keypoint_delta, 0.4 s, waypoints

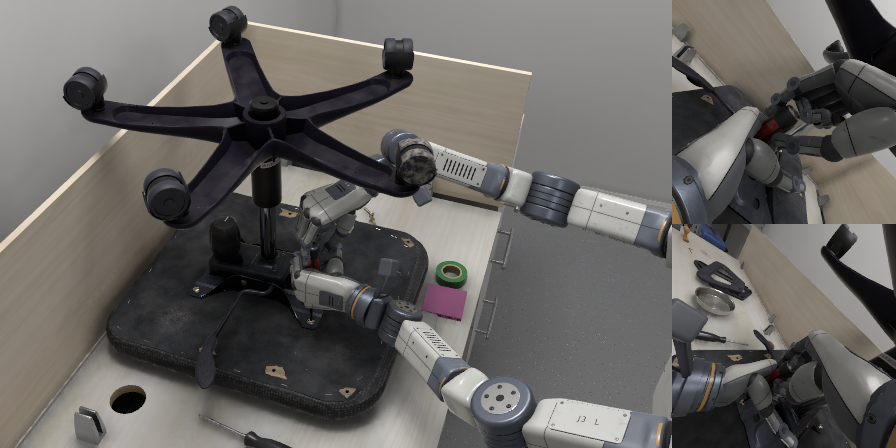R -8 820 923, -28 95 -16, -83 -32 -46, 8, tips 13 31 124, 20 64 126, 7 44 70, -10 42 62, -22 40 56. L -26 854 983, -28 -1 96, 96 1 28, 27, tips 15 6 124, 20 -36 69, 6 -36 70, -9 -32 71, -19 -33 66. Camera 1033, 2 63 78, 100 -3 0

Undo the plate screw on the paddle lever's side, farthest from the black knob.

R500502501505502504493498497t499494500i499505500m500500500r500500500l501500499 L499500499507501501498500500t500500500i500498502m500500500r500500499l501500500
